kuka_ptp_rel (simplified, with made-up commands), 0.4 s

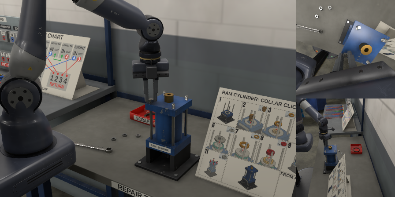R joints 38 22 98 0 60 102, 364 -241 249, 0 0 -100, 64 -77 1, 16. Torso joints 561. Base. Camera -528 -850 665, 77 53 -36, 57 -82 -2

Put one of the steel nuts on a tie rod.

PTP_REL {A1 -0.15, A2 -0.07, A3 0.13, A4 -0.17, A5 -0.02, A6 45.92}
GRIP(11.8)
